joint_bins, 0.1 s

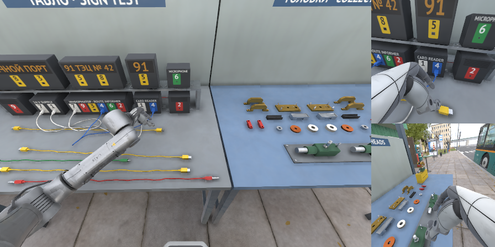R joints -24 64 23 132 22 -85 123, 446 -639 1046, 64 0 -77, 0 -100 0, 14, tips 16 29 122, 18 73 123, 7 47 80, -11 43 71. L joints 25 36 -35 110 15 -63 92, 683 175 884, 27 -55 -79, -89 -45 1, 18, tips 15 -27 134, 16 -74 135, 7 -47 80, -11 -44 71. Torso joints 735. Base. Head 0 46. Camera 134 -2 1435, 69 0 -72, 0 -100 0

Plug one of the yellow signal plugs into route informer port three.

128 128 128 128 128 128 128 35 128 128 128 128 128 128 128 128 128 128 128 128 132 137 124 124 152 146 107 45 128 129 128 128 126 128 128 128 128 128 128 128 128 128 128 128 128 128
